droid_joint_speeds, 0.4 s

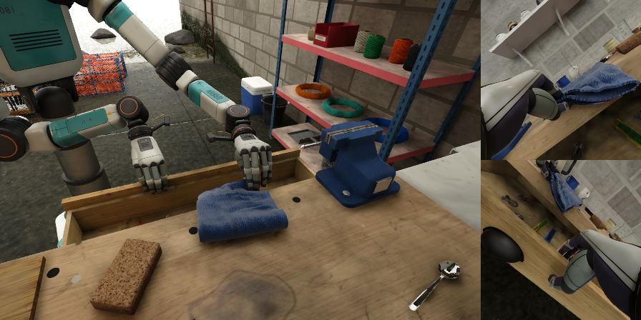R joints 10 -1 -50 97 -42 -91 73, 432 22 90, 18 -10 -98, 86 -47 21, 43, tips 15 19 122, 21 76 123, 4 76 123, -13 77 119, -27 78 107. L joints 40 20 -37 55 125 -27 -93, 698 77 176, 52 -48 -71, -52 48 -71, 2, tips 21 -43 123, 22 -62 123, 10 -59 125, -13 -49 119, -28 -51 106. Torso joints 475. Camera 915 -318 566, -44 69 -58, 84 55 2

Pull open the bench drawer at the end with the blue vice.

[-0.01, 0.00, 0.00, -0.02, 0.00, 0.02, 0.02, 0.67, 0.000, 0.008, 0.000, 0.000, -0.013, 0.000, 0.000, -0.014, 0.000, 0.000, -0.011, 0.000, 0.000, -0.011, -0.001, 0.00, 0.00, 0.00, 0.00, 0.00, 0.00, 0.00, 1.00, 0.000, 0.000, 0.000, 0.000, 0.000, 0.000, 0.000, 0.000, 0.000, 0.000, 0.000, 0.000, 0.000, 0.000, 0.000, 0.000]
